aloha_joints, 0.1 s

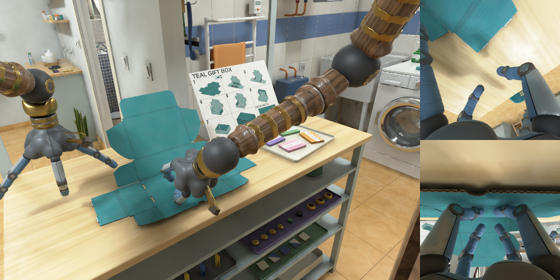R joints 37 36 -125 95 -20 -77 54, 562 26 895, 75 0 -67, 48 70 53, 41, tips 0 -31 179, 28 -4 178, 0 30 179, -30 0 179. L joints 46 67 -112 75 69 -65 37, 708 326 937, 1 4 -100, -100 4 -1, 50, tips 0 35 179, 146 0 157, 0 -35 179, -146 0 157. Torso joints 623. Base. Camera -68 329 1377, 75 -49 -44, -57 -82 -4
[0.803, 1.175, -1.959, 1.313, 1.206, -1.138, 0.643, 0.26, 0.000, 0.035, 0.179, 0.146, 0.000, 0.157, 0.000, -0.035, 0.179, -0.146, 0.000, 0.157, 0.641, 0.636, -2.182, 1.667, -0.345, -1.339, 0.950, 0.21, 0.000, -0.031, 0.179, 0.028, -0.004, 0.178, 0.000, 0.030, 0.179, -0.030, 0.000, 0.179, 0.623, 0.000, 0.000, 0.000]

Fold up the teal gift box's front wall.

[0.786, 1.187, -2.011, 1.437, 1.117, -1.195, 0.803, 0.25, 0.000, 0.035, 0.179, 0.146, 0.000, 0.157, 0.000, -0.035, 0.179, -0.146, 0.000, 0.157, 0.638, 0.634, -2.184, 1.645, -0.348, -1.326, 0.958, 0.29, 0.000, -0.046, 0.184, 0.038, -0.008, 0.181, 0.000, 0.030, 0.179, -0.030, 0.000, 0.179, 0.624, 0.000, 0.000, 0.000]
